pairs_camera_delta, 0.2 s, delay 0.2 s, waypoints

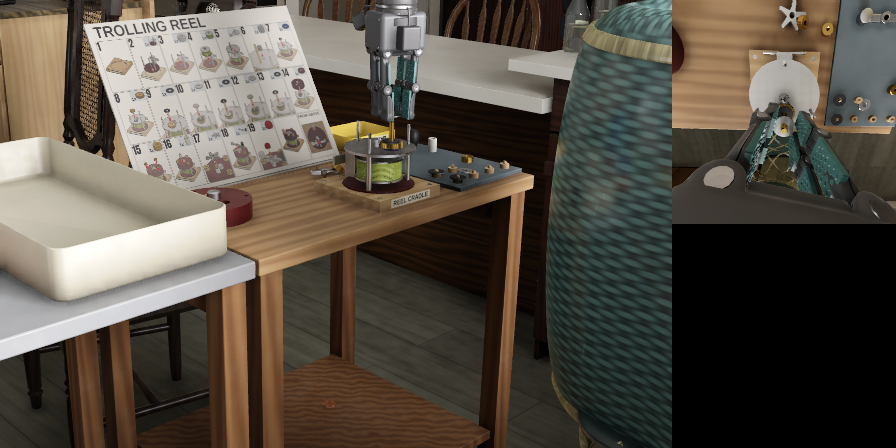R 89 -185 1532, -1 94 33, 88 -14 45, 24. Camera 473, 1 -95 -33

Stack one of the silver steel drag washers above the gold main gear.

position x=-1 y=+36 z=+14 grip=-4
